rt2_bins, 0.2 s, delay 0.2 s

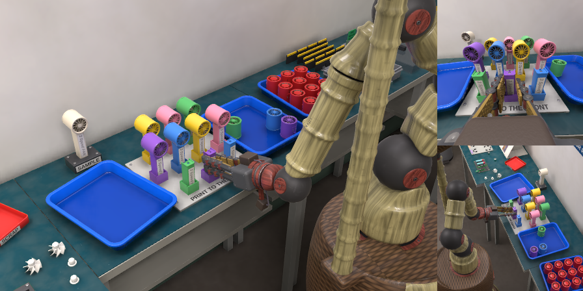R 360 307 872, 92 22 -31, 23 -97 -1, 24. Base. Camera -565 781 1660, 72 -38 -58, -47 -88 -1

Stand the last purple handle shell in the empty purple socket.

0 128 128 128 128 128 128 188 128 128 128
